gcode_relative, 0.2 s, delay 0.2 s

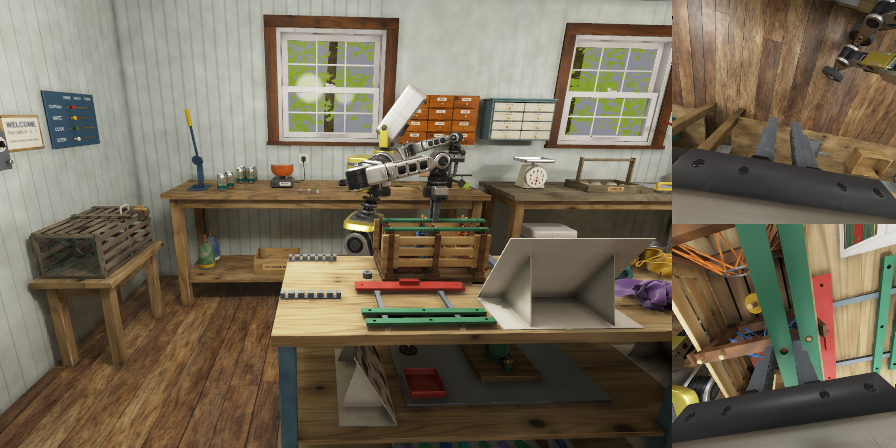R 311 -425 1054, 0 0 -100, 34 -94 0, 25. L 360 430 1092, 0 0 -100, -94 -33 0, 19. Base. Camera 355 -1764 1403, -29 92 -28, 95 30 1

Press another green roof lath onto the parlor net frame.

T1 G91 G1 X0.0 Y0.1 Z-1.2 A0.0 B0.0 C0.0 S0.3
